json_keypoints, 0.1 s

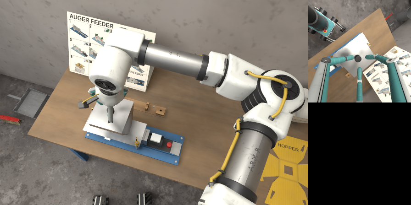R 463 -41 270, 18 16 -97, 98 6 19, 44, tips 0 -28 199, 25 14 200, -24 14 199. Base. Camera 132 -150 933, 46 -7 -89, -6 -100 4
{"arm": {"points": [441.5, -60.2, 386.7, 432.3, -43.1, 264.1, 494.5, -39.5, 276.4], "thumb": [0.0, -28.1, 199.4], "index": [24.5, 14.1, 199.8], "middle": [-24.3, 14.0, 199.3]}, "base": [0.0, 0.0, 0.000]}

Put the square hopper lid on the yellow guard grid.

{"arm": {"points": [441.6, -60.6, 410.1, 432.4, -43.6, 287.5, 494.5, -40.0, 299.7], "thumb": [0.0, -27.7, 199.3], "index": [24.7, 14.0, 199.7], "middle": [-24.5, 13.9, 199.2]}}
